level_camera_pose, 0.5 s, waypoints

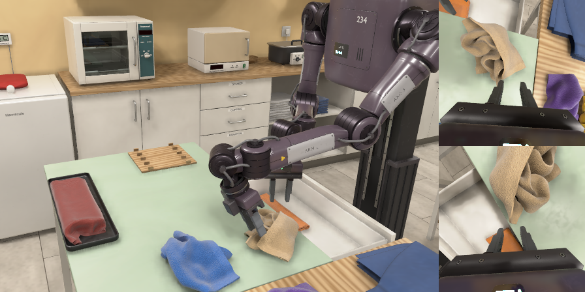R 195 618 1123, -1 100 -1, -100 -1 -5, 35. L 107 593 916, 43 90 4, 49 -19 -85, 35. Base. Camera 1482, 1 38 93, 100 -2 0
R549654531499600499400499495035 L527648479543590504549481415035 B500500500

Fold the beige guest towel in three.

R548659528500600500400500493035 L528654480549587501535481408035
